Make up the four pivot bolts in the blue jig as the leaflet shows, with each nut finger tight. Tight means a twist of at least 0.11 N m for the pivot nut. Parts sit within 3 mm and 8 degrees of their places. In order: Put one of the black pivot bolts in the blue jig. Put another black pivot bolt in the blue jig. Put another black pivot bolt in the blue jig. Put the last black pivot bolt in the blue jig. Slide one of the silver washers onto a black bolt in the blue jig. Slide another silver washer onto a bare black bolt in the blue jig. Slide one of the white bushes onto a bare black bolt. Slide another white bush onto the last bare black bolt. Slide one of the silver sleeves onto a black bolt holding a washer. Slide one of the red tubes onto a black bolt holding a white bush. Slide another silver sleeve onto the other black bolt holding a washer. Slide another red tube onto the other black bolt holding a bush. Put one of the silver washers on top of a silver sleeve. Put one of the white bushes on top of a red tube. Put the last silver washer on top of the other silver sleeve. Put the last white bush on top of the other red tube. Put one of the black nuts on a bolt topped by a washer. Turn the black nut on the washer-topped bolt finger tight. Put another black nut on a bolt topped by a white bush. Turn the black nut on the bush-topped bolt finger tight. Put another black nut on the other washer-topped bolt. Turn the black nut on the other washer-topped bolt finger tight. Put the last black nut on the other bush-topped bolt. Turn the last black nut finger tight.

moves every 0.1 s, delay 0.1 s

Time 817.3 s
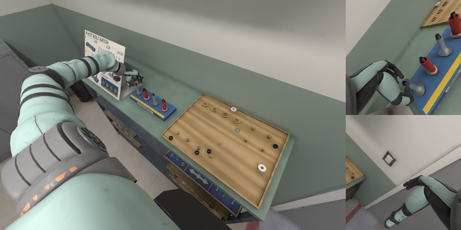C551 R627519247500600500565500576080t513490603i518589604m503590605e611518169 L444624413500600500420500440016t514482591i514440592m505465558e409557333 E540547

Lm500499503
hold
hold
L500492498t500504500i500496500
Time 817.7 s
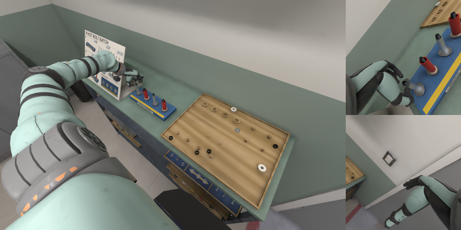C551 R627519247500600500565500576080t513490603i518589604m503590605e611518169 L444624413500600500420500440017t514482591i514440591m505464562e409557333 E540547

L503486498500501500500
L515483494501505500500
L528483490502508500500
L538485487502509500500
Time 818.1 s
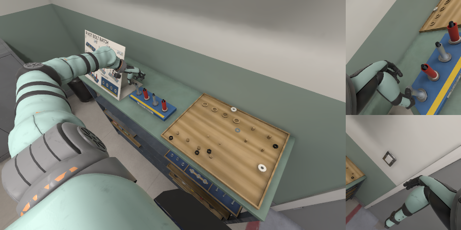C551 R627519247500600500565500576080t513490603i518589604m503590605e611518169 L450618411500600502416501445023t514485591i514436591m505464562e408553333 E540547

L544489486502511500500
L546492485502512500500
L547494485502511500500
L547495485502511500500
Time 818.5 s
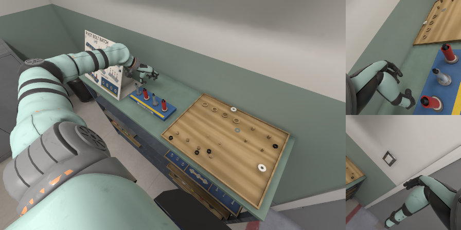C551 R627519247500600500565500576080t513490603i518589604m503590605e611518169 L471614405500600505408502460023t514485591i514436591m505464562e411553335 E540547

L547496485502511500500
L547497485502511499500e517509511
L547498484502512499500
L547499484502512500500
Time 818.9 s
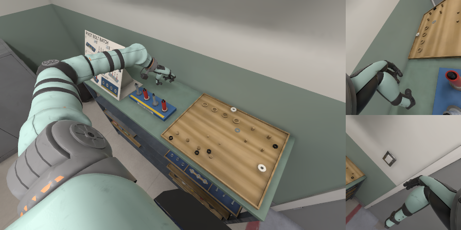C551 R627519247500600500565500576080t513490603i518589604m503590605e611518169 L492614398501600508403503477023t514485591i514436591m505464562e419557340 E540547

L546500485502511500500
L546500485503511500500
L547501485503511500500
L547501485502511499500
